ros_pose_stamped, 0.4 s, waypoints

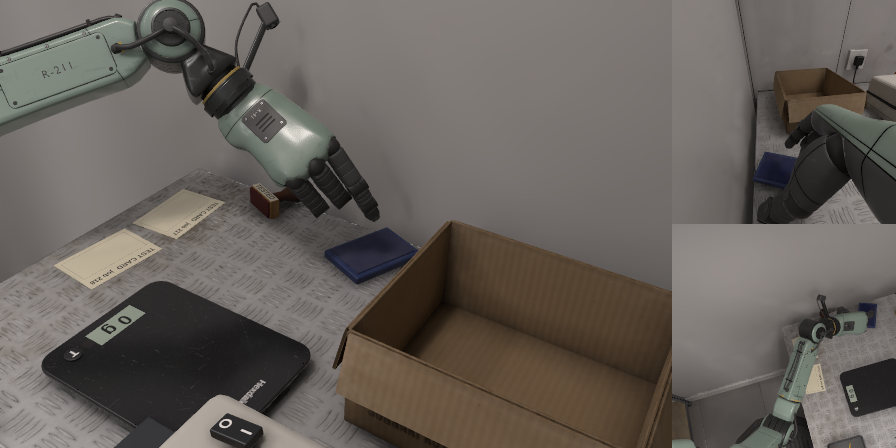R 540 465 934, 26 53 -81, 90 -43 0, 60, tips 20 2 149, 19 109 150, 8 53 89, -13 49 80. Camera 913 -157 1352, -44 72 -54, 84 54 2
pose: {position: {x: 0.5396, y: 0.4652, z: 0.9339}, orientation: {x: -0.806, y: -0.506, z: -0.261, w: 0.163}}
gripper: {position: 0.0600}
thumb: {thumb_x: 0.0199, thumb_y: 0.0018, thumb_z: 0.1493}
index: {index_x: 0.0194, index_y: 0.1090, index_z: 0.1500}
middle: {middle_x: 0.0077, middle_y: 0.0528, middle_z: 0.0893}
ring: {ring_x: -0.0133, ring_y: 0.0486, ring_z: 0.0799}

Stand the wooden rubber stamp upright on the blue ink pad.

pose: {position: {x: 0.4746, y: 0.4721, z: 0.9280}, orientation: {x: -0.755, y: -0.584, z: -0.236, w: 0.185}}
gripper: {position: 0.0425}
thumb: {thumb_x: 0.0200, thumb_y: 0.0147, thumb_z: 0.1486}
index: {index_x: 0.0196, index_y: 0.0953, index_z: 0.1500}
middle: {middle_x: 0.0077, middle_y: 0.0528, middle_z: 0.0892}
ring: {ring_x: -0.0133, ring_y: 0.0486, ring_z: 0.0798}
